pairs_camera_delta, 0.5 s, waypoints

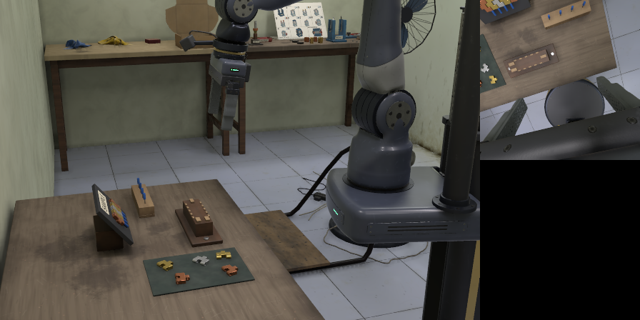R -41 -91 1159, -15 94 32, -26 -35 90, 110. Camera 490, 0 -95 -32

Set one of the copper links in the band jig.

position x=-4 y=+96 z=-112 rotation rx=-4.8 ry=-12.1 rz=+2.0
